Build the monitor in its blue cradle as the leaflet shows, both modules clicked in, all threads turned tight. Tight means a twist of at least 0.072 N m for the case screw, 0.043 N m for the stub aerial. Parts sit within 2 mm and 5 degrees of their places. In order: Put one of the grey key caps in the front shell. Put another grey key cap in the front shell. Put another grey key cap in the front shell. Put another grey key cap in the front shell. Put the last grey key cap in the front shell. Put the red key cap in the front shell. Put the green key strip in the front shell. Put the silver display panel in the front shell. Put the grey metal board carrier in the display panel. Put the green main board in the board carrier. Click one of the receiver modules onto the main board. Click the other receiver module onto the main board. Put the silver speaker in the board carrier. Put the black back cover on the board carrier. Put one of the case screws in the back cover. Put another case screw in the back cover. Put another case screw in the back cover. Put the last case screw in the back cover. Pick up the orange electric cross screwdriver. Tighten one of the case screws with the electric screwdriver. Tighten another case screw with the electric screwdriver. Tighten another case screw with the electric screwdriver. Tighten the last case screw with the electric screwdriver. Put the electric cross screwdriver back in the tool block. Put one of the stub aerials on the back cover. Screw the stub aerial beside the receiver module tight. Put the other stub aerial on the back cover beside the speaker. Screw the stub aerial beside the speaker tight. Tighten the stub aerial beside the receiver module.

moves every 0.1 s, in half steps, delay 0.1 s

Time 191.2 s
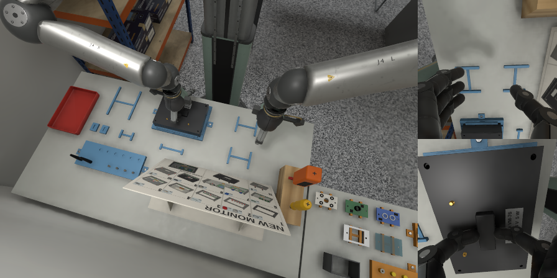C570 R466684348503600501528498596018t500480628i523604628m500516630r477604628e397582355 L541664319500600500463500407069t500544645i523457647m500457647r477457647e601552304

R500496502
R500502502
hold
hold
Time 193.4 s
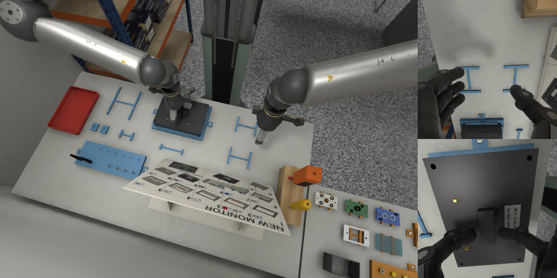C570 R466681347503600501528498596028t500476629i523603629m500522630r477603629e396580355 L541664319500600500463500407069t500544645i523457647m500457647r477457647e601552304

hold
R500500502
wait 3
R499500504
hold
hold
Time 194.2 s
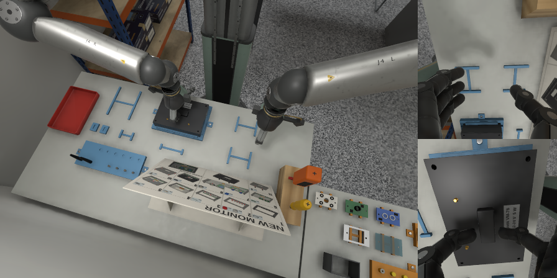C570 R466681348503600501528498596028t500476629i523603629m500522630r477603629e396580355 L541664319500600500463500407069t500544645i523457647m500457647r477457647e601552304

R498498502
hold
R498498498t500502500m500499500
R489490486500502500500t500505500m500496500
R475482471500508500500e485474497
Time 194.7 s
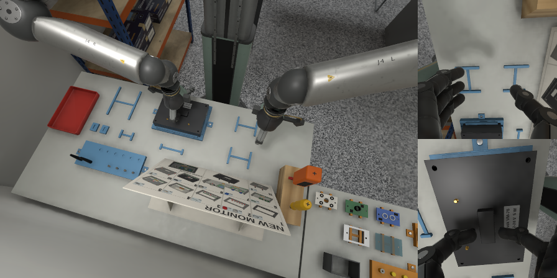C570 R465680346503600501529498596026t500478629i523603629m500521630r477603629e395579355 L541664319500600500463500407069t500544645i523457647m500457647r477457647e601552304

R457486448500514500500t500504500m500496500
R445494428498518502500t500503500m500496500
R439498420498522502500t500503500
R439498420500522500500t500500499m500498499
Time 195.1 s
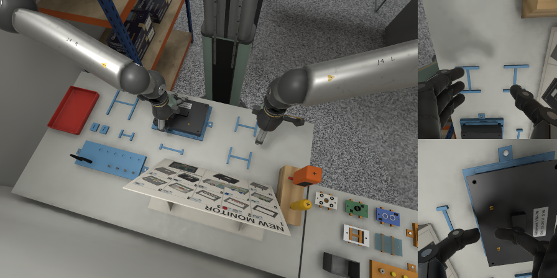C570 R454678332502600500541499591017t500482629i523603629m500516630r477603629e391574356 L541664319500600500463500407069t500544645i523457647m500457647r477457647e601552304

R436498418500520500500t500506497i500497502m500489495r500497502
R436498418498520502500t500501500i500499500m500499501r500499500
R439500420498522502500t500504498i500499501m500494498r500499501
R438500418500522502500t500499501i500502498m500504503r500502498e512486481
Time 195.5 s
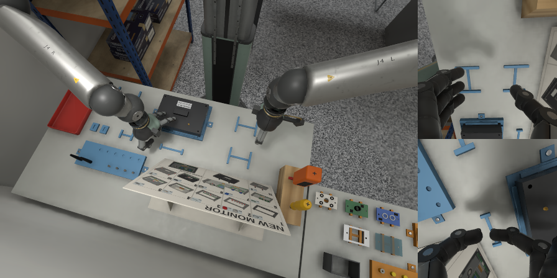C570 R440678314502600500555499583009t500484628i523601630m500511629r477601630e390571355 L541664319500600500463500407069t500544645i523457647m500457647r477457647e601552304

R438498416500522502500m500504502
R439500420498522502500
R439508421498522502500i500504496
R445518428498518502500i500504496
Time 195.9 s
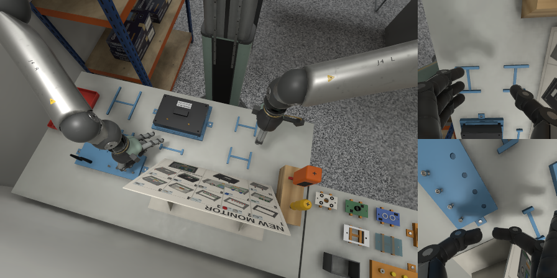C570 R426679295501600500569499573013t500484629i523599633m500515631r477602629e395569350 L541664319500600500463500407069t500544645i523457647m500457647r477457647e601552304

R468534456498512502500
R486546485i500504496
R498532500i500504496
R500510502
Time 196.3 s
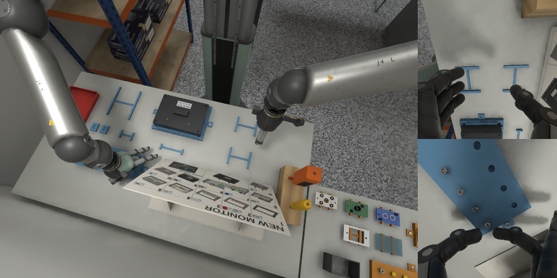C570 R421687289500600500573500569014t500483629i523599632m500515631r477602629e401574347 L541664319500600500463500407069t500544645i523457647m500457647r477457647e601552304

hold
Ri500504496
hold
R501510504
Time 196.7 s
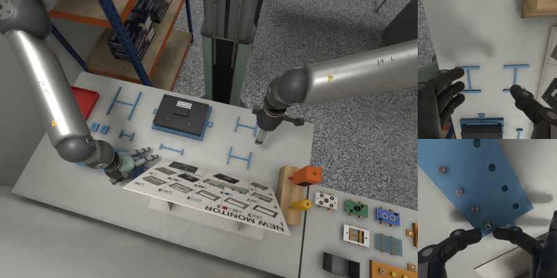C570 R421687289500600500573500569014t500483629i523599633m500515631r477602629e401574347 L541664319500600500463500407069t500544645i523457647m500457647r477457647e601552304

R501520506500500498500i500504496
R501514506
hold
Ri500504496
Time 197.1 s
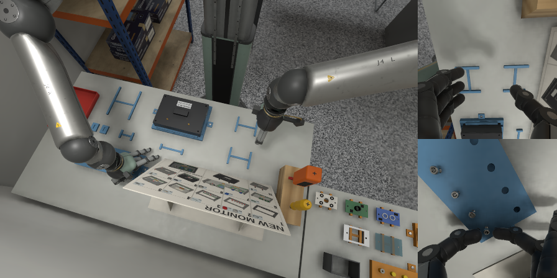C570 R422690289500600500572500569014t500483629i523598633m500515631r477602629e402576347 L541664319500600500463500407069t500544645i523457647m500457647r477457647e601552304

hold
Rt500502500m500498500
R500498502t500505500m500495500
Rm500495500
Rt500504500m500495500
Rt500504500m500495500
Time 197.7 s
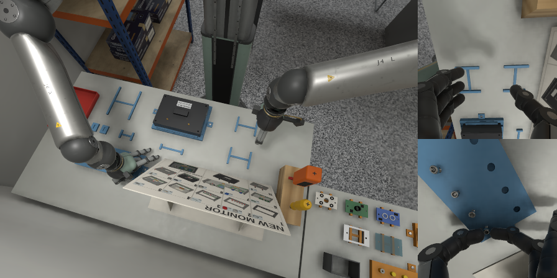C570 R422690289500600500572500569005t500488629i523598633m500510631r477602629e402576347 L541664319500600500463500407069t500544645i523457647m500457647r477457647e601552304

Rm500495500
Rt500499500m500498499
Rt500501498i500502498m500496497r500498502
Ri500499500r500497503
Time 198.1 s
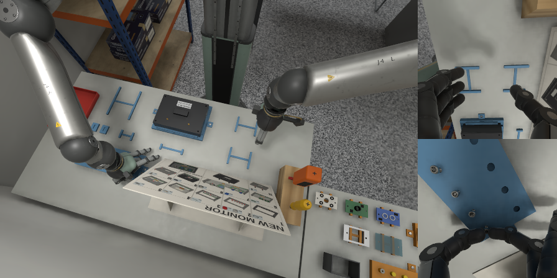C570 R422690289500600500572500569003t500488629i523597634m500508631r477601630e402576347 L541664319500600500463500407069t500544645i523457647m500457647r477457647e601552304

Rt500503498i500499501m500496498r500495504
Rr500494505
Ri500501499r500494505
Rr500495504
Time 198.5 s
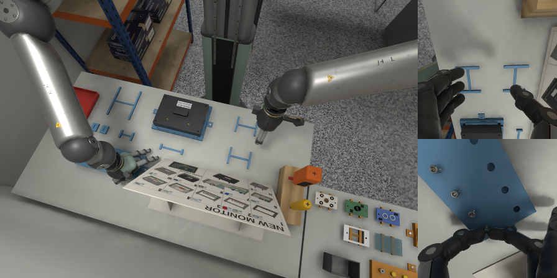C570 R422690289500600500572500569003t500488629i523596635m500508631r477596634e402576347 L541664319500600500463500407069t500544645i523457647m500457647r477457647e601552304

Rr500493504
R500490502i500497502r500495503
R500482502
R498478502i500496503r500499501
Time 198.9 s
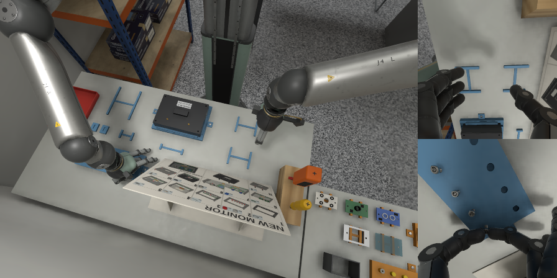C570 R422688289500600500572500569003t500488629i523593637m500508631r477590638e401575347 L541664319500600500463500407069t500544645i523457647m500457647r477457647e601552304

R499472504
R501452504
R510434506
R536440525
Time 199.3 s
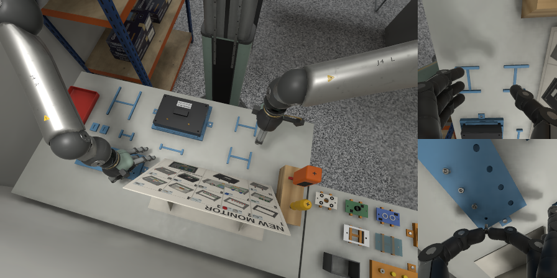C570 R423677290500600499573500569003t500488629i523591639m500508631r477589639e397570349 L541664319500600500463500407069t500544645i523457647m500457647r477457647e601552304

R565458545e490480500
R582476555e502496498
R589490558
R589500560
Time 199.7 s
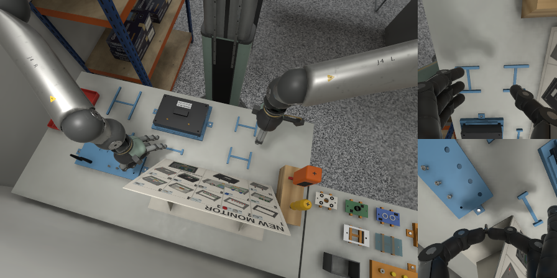C570 R439673300500600499573500569003t500488629i523591639m500508631r477589639e395568349 L541664319500600500463500407069t500544645i523457647m500457647r477457647e601552304

R589500560
R591498557
R589498558
R591498559e544514476
